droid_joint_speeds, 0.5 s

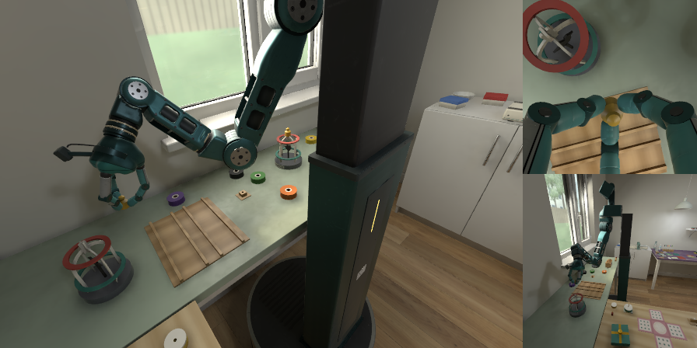R joints -63 21 116 39 -101 126, 221 433 161, 11 26 -96, 68 -72 -12, 16, tips 0 -14 152, 15 9 152, -15 9 152. Torso joints 675. Base. Camera -331 447 481, 67 -52 -53, -65 -75 -8

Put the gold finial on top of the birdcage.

[-0.34, 0.58, -0.90, -0.14, 0.01, -0.11, 0.99, 0.000, 0.000, 0.000, 0.000, 0.002, 0.000, 0.000, 0.000, 0.000, 0.000, 0.000, 0.000, 0.000]
